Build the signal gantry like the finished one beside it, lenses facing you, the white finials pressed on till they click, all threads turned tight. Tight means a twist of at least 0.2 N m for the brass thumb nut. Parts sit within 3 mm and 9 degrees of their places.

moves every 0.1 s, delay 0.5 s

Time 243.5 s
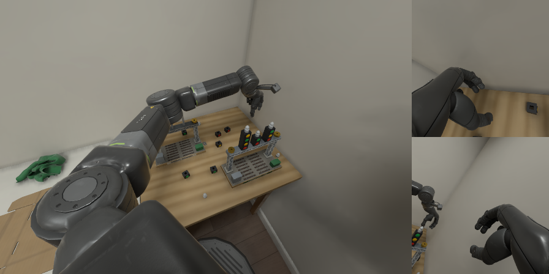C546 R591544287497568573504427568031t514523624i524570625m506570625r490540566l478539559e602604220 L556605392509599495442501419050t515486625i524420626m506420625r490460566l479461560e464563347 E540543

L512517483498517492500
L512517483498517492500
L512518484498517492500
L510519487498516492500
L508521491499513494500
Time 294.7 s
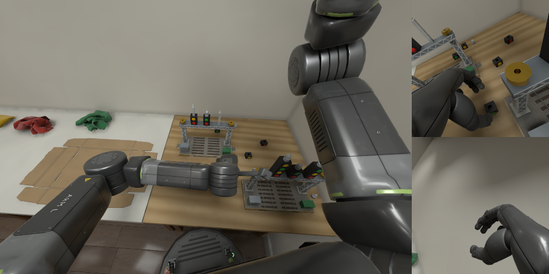C549 R488473332441568543449427546031t514523624i524570625m506570625r490540566l478539559e556528321 L529627312525597499494500400051t515486624i524420625m506421625r490460566l479461559e436587293 E489546

hold
R497499498
hold
hold
R499498498
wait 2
L500507499t500495500i500505500m500505500
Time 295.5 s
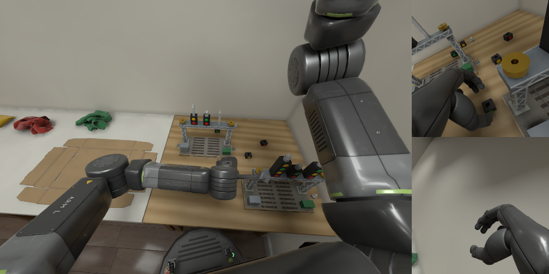C549 R488473332441568543449427546031t514523624i524570625m506570625r490540566l478539559e556528321 L530629311525597499494500400051t515486624i524420625m506421625r490460566l479461559e436589292 E489546

L500516499500501499500
L500521499t500495500i500505500m500505500
L499520499500501500500t500496500i500505500m500505500e498506496
L500515499t500496500i500505500m500505500
L499510500t500496500i500505500m500505500
L500504499t500496500i500505500m500505500
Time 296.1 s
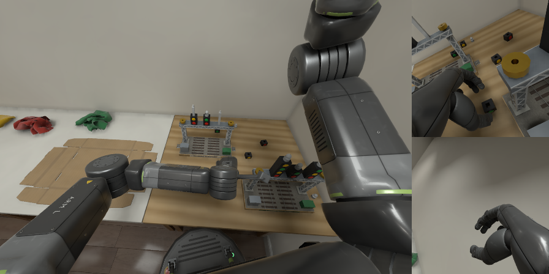C549 R488472332441568543449427546031t514523624i524570625m506570625r490540566l478539559e556527321 L530630312526597499494500400049t515485624i524421625m506422625r490460566l479461559e437589292 E489546

Lt500496500i500505500m500505500
Lt500496500i500505500m500505500
Lt500495500i500505500m500505500
Lt500500499i500505500m500505500
Lt500495499i500502499m500502499
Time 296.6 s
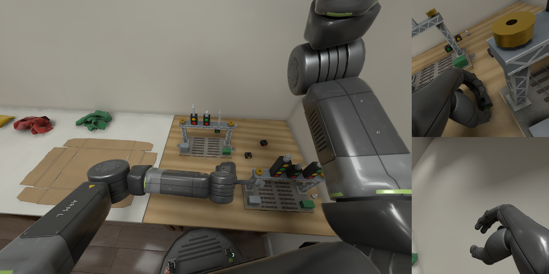C549 R488472332441568543449427546031t514523624i524570625m506570625r490540566l478539559e556527321 L530639312526597498493500400033t515478624i524430625m506430625r490460566l479461559e436593290 E489546

Lt501487497i499504499m500504498r500500498l500500498
Lt502478494i499506497m499506496r500500497
Lt502479494i499508497m499508496l501500497
Lt502480494i499511497m499510496r500500497
Lr500500497l501499498
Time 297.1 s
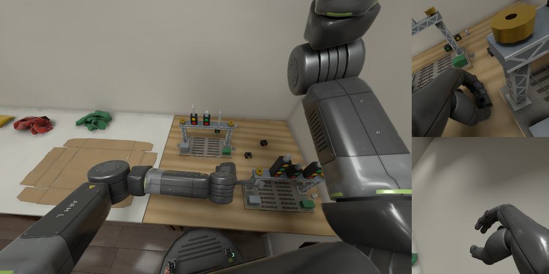C549 R488473332441568543449427546031t514523624i524570625m506570625r490540566l478539559e556528321 L530640312526597498493500400024t515475625i524436626m506436626r490460566l479461559e436593290 E489546

L499493499r500500497l500500498
L499481500i498510497r500500497l500500498
L496468504
L491459510r500499497l500499498e492479511
L486453516e487473513
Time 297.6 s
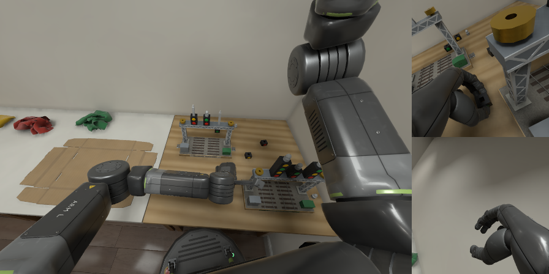C549 R488473332441568543449427546031t514523624i524570625m506570625r490540566l478539559e556528321 L530640312526597498493500400022t515473624i524436625m506436625r490460563l479461556e436593290 E489546

L482450519e485470512
L481449520r499499498l500499499e484471509
L480447522e484470508
L481448523e485469507
L481450523t501480494m500509497r500498499l500499499
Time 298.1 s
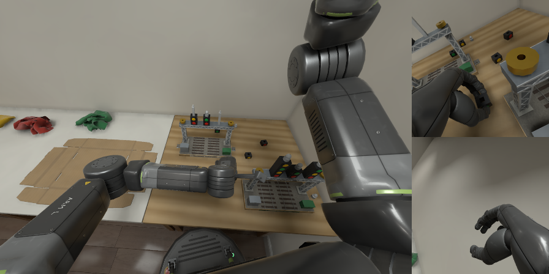C549 R488472332441568543449427546031t514523624i524570625m506570625r490540566l478539559e556527321 L528629314526597498493500400022t515473624i523436625m506437625r490460559l479460553e434588292 E489546

R499499498 L480450524
L479451524
L478451524
L478451525
L477452527
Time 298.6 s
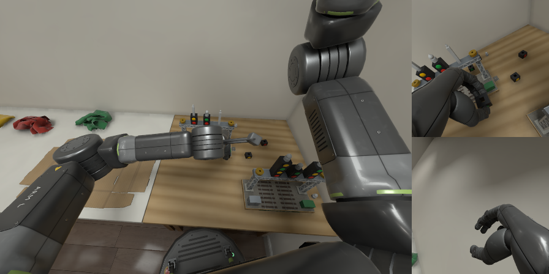C549 R488472332441568543449427546031t514523624i524570625m506570625r490540566l478539559e556527321 L519603324526597498493500400022t515473624i523436625m506437625r490458556l478459552e427573297 E489546

L476455528e492473499
L472461532500500500500e491476498
L469471536e491483497
L468488538
L469505536
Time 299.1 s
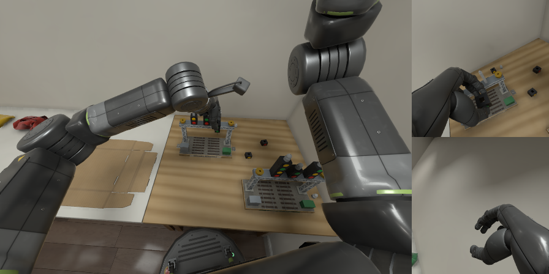C549 R488472332441568543449427546031t514523624i524570625m506570625r490540566l478539559e556527321 L508578337526597498493500400022t514473624i523436625m506436625r490457556l478458551e421559298 E489546

L477520527
L488527513
L497527503
L500524498
L501515498
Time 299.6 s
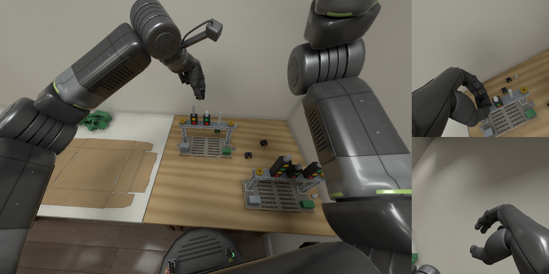C549 R488473332441568543449427546031t514523624i524570625m506570625r490540566l478539559e556527321 L494562355526597498492500400022t514473624i523436625m506436625r490457556l478458551e417550297 E489546

hold
L500501499
hold
hold
hold
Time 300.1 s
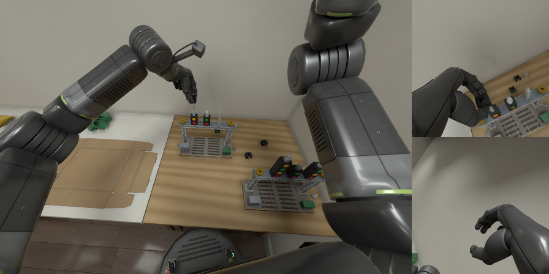C549 R488473332441568543449427546031t514523624i524570625m506570625r490540566l478539559e556527320 L488574362526597498492500400022t514473624i523436625m506436625r490457556l478458551e414557295 E489546

hold
hold
L501498498
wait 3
L499500499499499500500
L499501500
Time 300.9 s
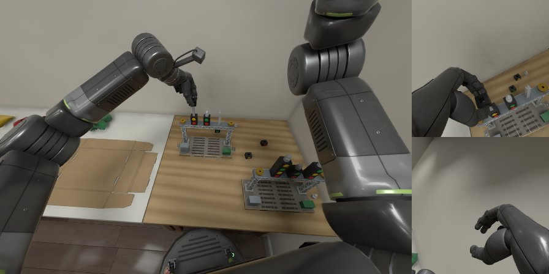C549 R488473332441568543449427546031t514523624i524570625m506570625r490540566l478539559e556527321 L488576362526597498493500400022t514473624i523436625m506436625r490457556l478458551e414558295 E489546

L500503500499499500500
L500504500
L500505499
L500505499
L500505499t503480495m500510496
L500504499
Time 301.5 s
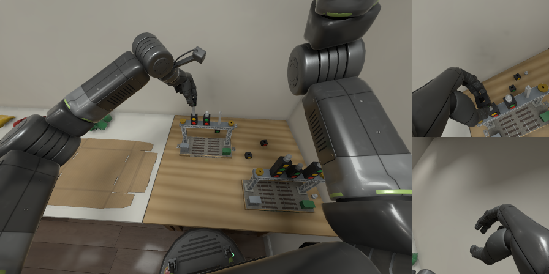C549 R488473332441568543449427546031t514523624i524570625m506570625r490540566l478539559e556527321 L488577362526597497494499400022t514473624i523436625m506436625r490457556l478458551e414558295 E489546

L499504499
hold
hold
L500499498
hold
